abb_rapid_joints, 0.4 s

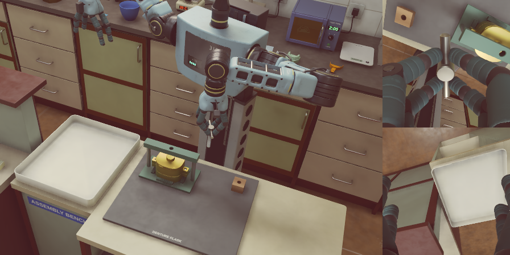R joints 2 133 24 104 -41 98 117, 367 -310 377, 0 0 -100, 0 100 0, 112, tips 19 -66 131, 19 66 131, -19 66 131, -19 -66 131. L joints 124 59 -102 120 -66 98 9, 381 213 253, -1 1 -100, 63 -77 -2, 3, tips 19 9 130, 19 -11 131, -19 -10 131, -19 10 131. Torso joints 699. Base. Camera 1216 701 1036, -64 -43 -63, -60 80 7
T_ROB_R: MoveAbsJ [1.8,133.4,23.6,104.2,-41.3,98.1,116.7], vmax, fine, tool0;
T_ROB_R: g_MoveTo 111.7;
T_ROB_R: Set_thumb [18.6,-65.9,131.2];
T_ROB_R: Set_index [18.6,65.7,131.2];
T_ROB_R: Set_middle [-18.6,65.7,131.2];
T_ROB_R: Set_ring [-18.6,-65.7,131.2];
T_ROB_L: MoveAbsJ [124.5,59.1,-101.8,119.6,-66.0,98.0,9.5], vmax, fine, tool0;
T_ROB_L: g_MoveTo 3.4;
T_ROB_L: Set_thumb [18.7,8.8,130.4];
T_ROB_L: Set_index [18.6,-10.8,130.8];
T_ROB_L: Set_middle [-18.6,-10.0,130.7];
T_ROB_L: Set_ring [-18.6,9.8,130.5];
Set_torso [698.7];
Set_base [0.0,0.0,0.0];

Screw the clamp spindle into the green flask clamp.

T_ROB_R: MoveAbsJ [2.0,133.4,23.6,104.2,-41.1,98.2,116.8], vmax, fine, tool0;
T_ROB_L: MoveAbsJ [122.9,36.1,-106.5,104.9,-63.5,87.7,55.2], vmax, fine, tool0;
T_ROB_L: g_MoveTo 0.0;
T_ROB_L: Set_thumb [18.7,-6.1,122.5];
T_ROB_L: Set_index [18.6,12.1,117.6];
T_ROB_L: Set_middle [-18.6,11.9,118.5];
T_ROB_L: Set_ring [-18.6,-12.1,118.3];
